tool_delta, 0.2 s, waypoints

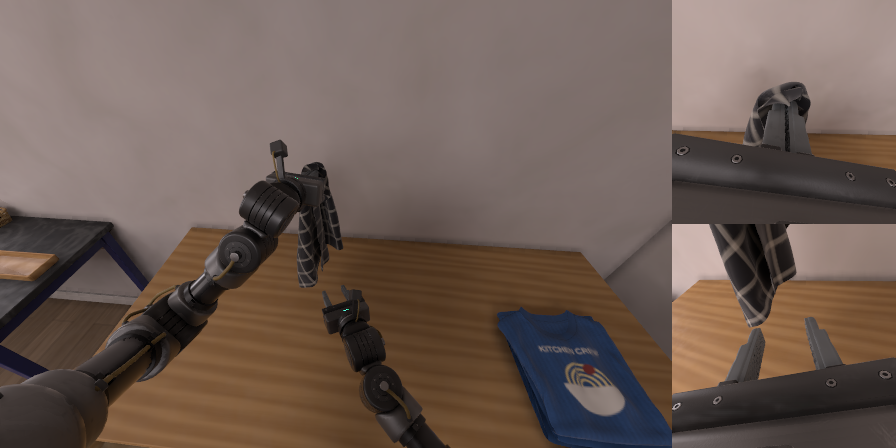R -5 636 425, -31 33 89, 94 -2 33, 46. L -56 315 531, 26 25 93, 96 1 -27, 2. Base. Head 7 41. Camera 1649, 0 66 75, 100 0 0

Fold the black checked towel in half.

R504497507497500501500 L500498500500500500498 B500500500
